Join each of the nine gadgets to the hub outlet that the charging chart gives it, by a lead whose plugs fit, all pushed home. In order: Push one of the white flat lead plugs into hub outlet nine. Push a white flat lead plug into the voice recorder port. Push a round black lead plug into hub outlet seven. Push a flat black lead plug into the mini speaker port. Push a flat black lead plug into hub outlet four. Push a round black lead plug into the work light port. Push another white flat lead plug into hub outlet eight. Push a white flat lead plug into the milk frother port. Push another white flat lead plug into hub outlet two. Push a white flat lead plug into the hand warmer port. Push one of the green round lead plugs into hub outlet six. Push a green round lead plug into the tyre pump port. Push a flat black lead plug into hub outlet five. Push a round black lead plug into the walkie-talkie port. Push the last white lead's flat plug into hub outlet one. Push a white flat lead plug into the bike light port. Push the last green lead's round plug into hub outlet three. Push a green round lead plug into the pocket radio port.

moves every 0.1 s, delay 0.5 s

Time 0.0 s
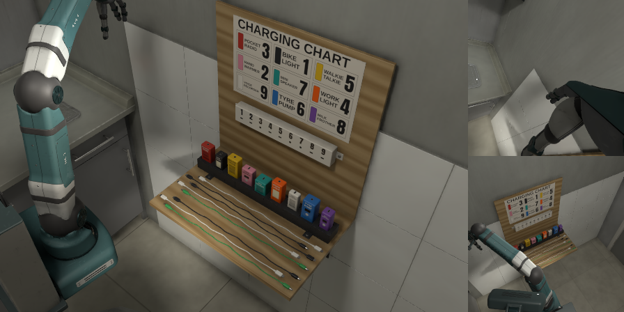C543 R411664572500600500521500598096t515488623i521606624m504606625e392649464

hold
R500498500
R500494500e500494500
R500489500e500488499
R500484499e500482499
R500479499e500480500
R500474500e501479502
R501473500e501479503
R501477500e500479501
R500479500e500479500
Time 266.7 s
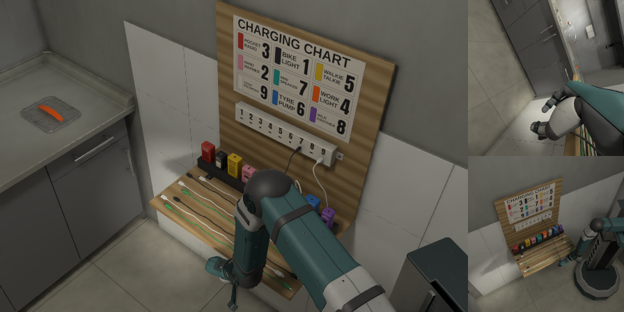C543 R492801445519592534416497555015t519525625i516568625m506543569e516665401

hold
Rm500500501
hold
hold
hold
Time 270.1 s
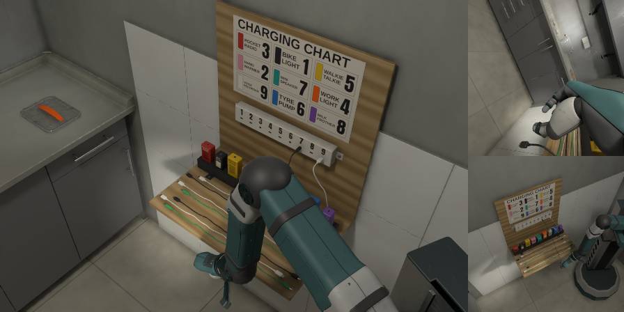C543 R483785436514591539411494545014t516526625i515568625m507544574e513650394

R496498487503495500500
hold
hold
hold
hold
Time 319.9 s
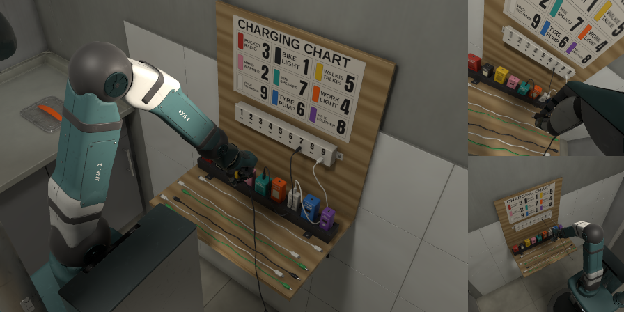C543 R503725469489599504582506557001t516535624i516558626m507545563e446603410

hold
hold
hold
hold
B505500501
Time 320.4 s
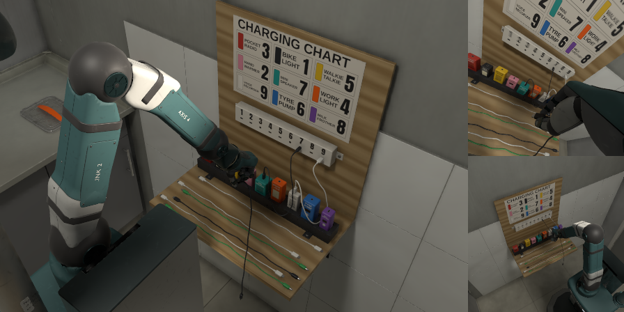C543 R503725468490599504582506557001t516535624i516558626m507545563e446603409

B518500503
B534500506
B546500509
B551500510
B549501510
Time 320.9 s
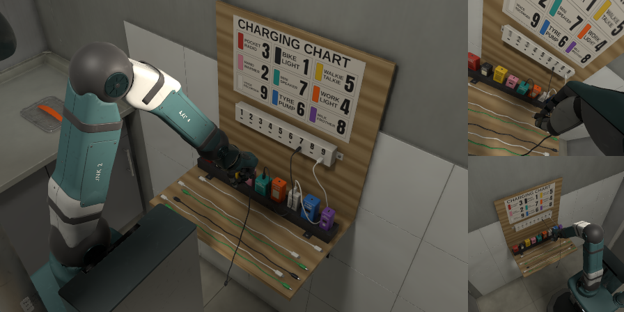C543 R503725468490599504582506557001t516535624i516558626m507545563e446603410

B541500508
B527500504
B512500501
B505500495
B509500485
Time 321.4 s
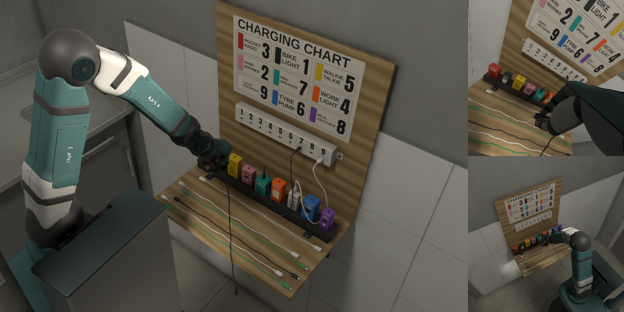C543 R484725482490599504581506559001t516535624i516558626m507545563e431603421

B517500475
B524499467
B531499459
R502500499 B537499452
B542498445
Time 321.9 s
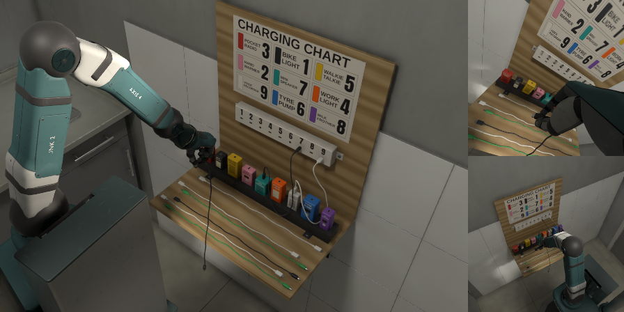C543 R476725488490599504580506559001t516535624i516558626m507545563e420603428

B547497437
B551497432
B555496428
B558496423
R500500500 B560496421
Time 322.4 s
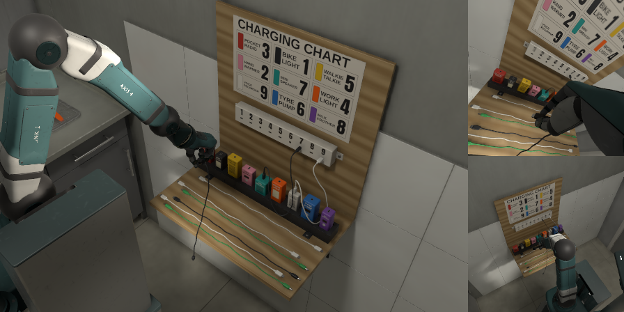C543 R476725488490599505588506547001t516535624i516558626m507545563e413603435

B562495419
B563495417
R501500500500500500500 B563495418
B562495418
B561495420
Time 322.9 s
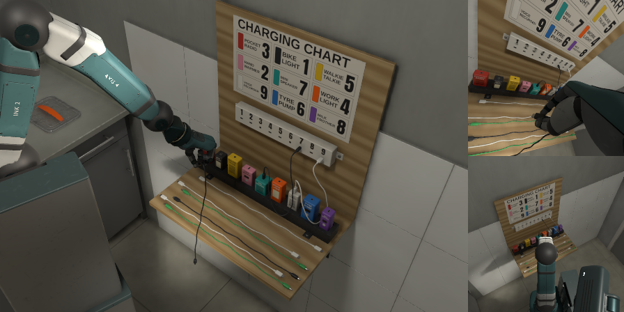C543 R476725487492599508597506522001t516535624i516558626m507545563e402603452

B559495423
B556496427
B553496432
B549497437
B544497443
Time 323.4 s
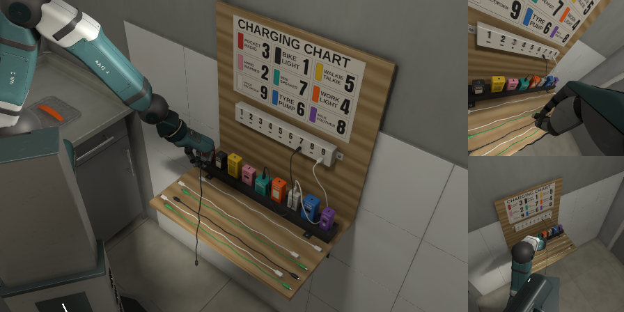C543 R476725487495599510599506491001t516535624i516558626m507545563e395603476

B538497450
R500500499 B532498458
B526498468
B520499476
B513499484
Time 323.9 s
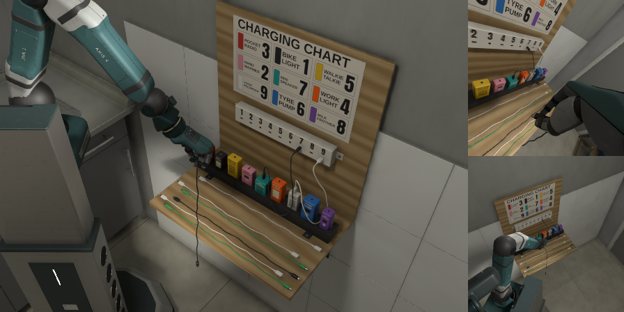C543 R476725487498599511594506466001t516535624i516558626m507545563e395603498

R500500500 B506499492
hold
hold
hold
hold
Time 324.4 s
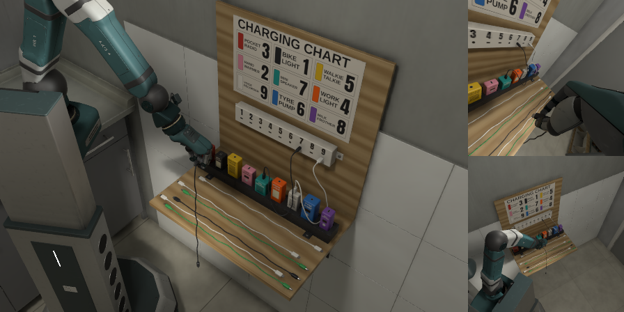C543 R476725487499599511588506453001t516535624i516558626m507545563e397603510

hold
hold
hold
hold
R502502490498500499500 B500500500
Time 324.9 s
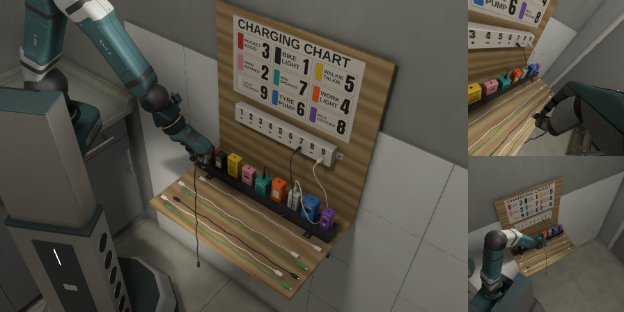C543 R476725487499599511588506453001t516535624i516558626m507545563e398603511

R506504481495499496500
R515505481491495492500
R524506490489492490500
R529504509491490489500
R529501527494490489500
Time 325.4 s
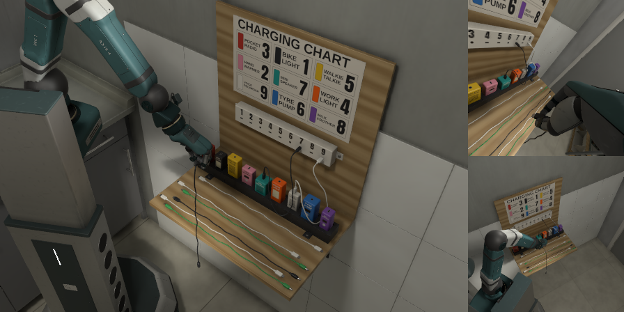C543 R476725486499599511588506453001t516535624i516558626m507545563e398603511

R529500537496490489500
R529500540497490490500
R529501541498490490500
R529501541499491490500
R528501539503494489500
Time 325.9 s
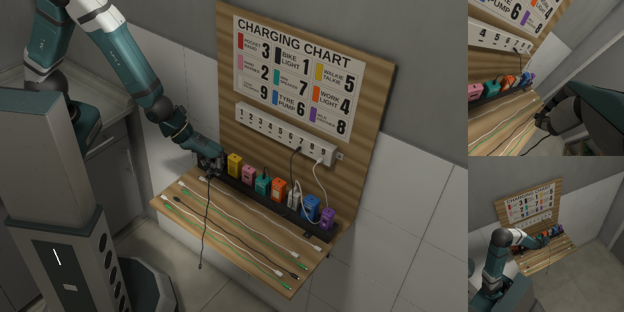C543 R487728483514599497592486464001t516535624i516558626m507545563e405606508

R526502536509499489500
R520505526519507492500
R514506516528514494500
R509507511532518495500
R508508509533518496500
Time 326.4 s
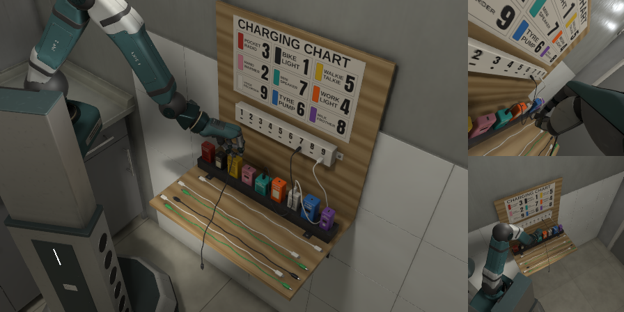C543 R503728502532595497593468481001t516535624i516558626m507545563e415610513

R508508509533518497500
R508509510532517497500
R512507513526513497500
R515505517519508498500
R513503516511503499500
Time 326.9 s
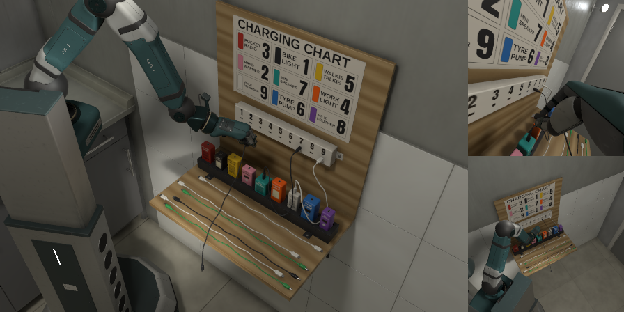C543 R512730514547584527581471449001t516535624i516558626m507545563e424616515

R509501511
R505499506501499500500
hold
hold
hold
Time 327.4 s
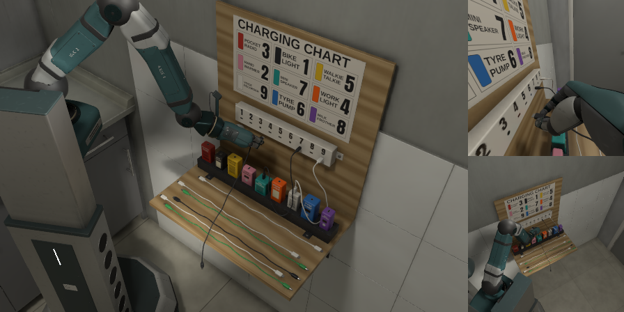C543 R519733522559563550566499425001t516535624i516558626m507545563e430622517

Rt500512496i503486495
hold
hold
hold
hold
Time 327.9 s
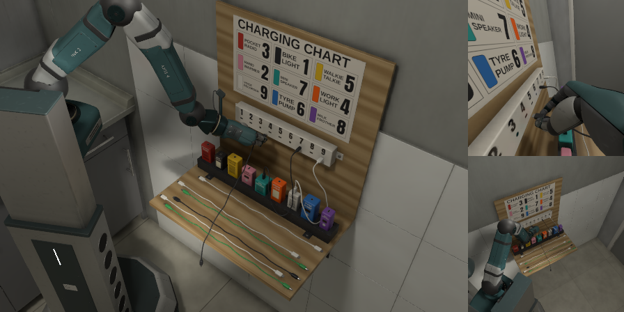C543 R521733524559562552566500425001t516535624i516558626m507545563e432624519

hold
hold
hold
hold
Rt503512496i501486495
